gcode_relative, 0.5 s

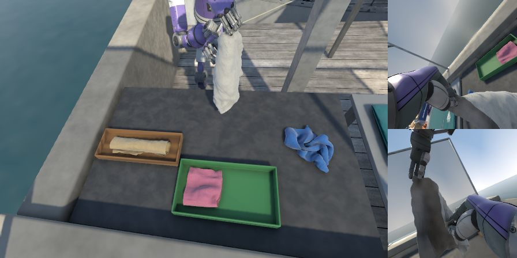R 576 100 1042, 74 61 -29, 67 -60 45, 0, tips 15 46 122, 21 56 125, 5 54 124, -13 51 121. L 661 139 1230, 0 48 -88, -92 -35 -20, 0, tips 15 -41 124, 22 -50 125, 3 -46 125, -13 -47 122. Base. Camera 1306 151 1647, -51 -17 -85, -15 98 -11

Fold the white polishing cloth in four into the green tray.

T1 G91 G1 X0.2 Y-29.8 Z18.2 A-5.1 B2.9 C4.1 S0.0
T2 G91 G1 X-15.8 Y10.1 Z-7.8 A-7.0 B-5.9 C-5.8 S0.0
